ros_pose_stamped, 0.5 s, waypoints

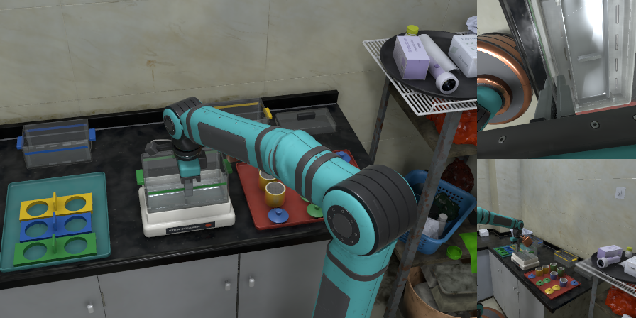R 395 370 871, 0 0 -100, 92 39 0, 3. Base. Camera -653 77 1893, 75 12 -65, 18 -98 2
pose: {position: {x: 0.3953, y: 0.3702, z: 0.8711}, orientation: {x: -0.554, y: -0.833, z: -0.001, w: 0.001}}
gripper: {position: 0.0032}
base: {forward: 0.0000, left: 0.0000, turn_left: 0.000}

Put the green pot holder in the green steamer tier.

pose: {position: {x: 0.3958, y: 0.3704, z: 0.8796}, orientation: {x: -0.554, y: -0.833, z: 0.000, w: 0.001}}
gripper: {position: 0.0182}
base: {forward: -0.0001, left: -0.0002, turn_left: 0.000}
